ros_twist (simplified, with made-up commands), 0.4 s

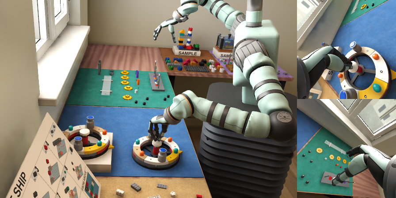R 447 -108 1056, 0 0 -100, 100 0 0, 81, tips 13 -10 103, 18 89 104, 3 90 105. L 331 426 829, 0 0 -100, -95 30 -1, 0, tips 12 -34 105, 18 -42 105, 3 -43 105. Base. Camera 162 1348 1428, 21 -88 -43, -96 -26 8

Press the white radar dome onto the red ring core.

right_twist: {linear: {x: 0.000, y: 0.000, z: 0.000}, angular: {x: 0.00, y: 0.00, z: 0.00}}
right_gripper: {position: 0.081}
right_thumb: {thumb_x: 0.000, thumb_y: 0.000, thumb_z: 0.000}
right_index: {index_x: 0.000, index_y: 0.000, index_z: 0.000}
right_middle: {middle_x: 0.000, middle_y: 0.000, middle_z: 0.000}
left_twist: {linear: {x: 0.001, y: -0.001, z: -0.006}, angular: {x: 0.00, y: 0.00, z: 0.00}}
left_gripper: {position: 0.000}
left_thumb: {thumb_x: -0.001, thumb_y: -0.003, thumb_z: -0.004}
left_index: {index_x: 0.000, index_y: 0.000, index_z: 0.000}
left_middle: {middle_x: 0.000, middle_y: 0.000, middle_z: 0.000}
cmd_vel: {linear: {x: 0.000, y: 0.000}, angular: {z: 0.000}}
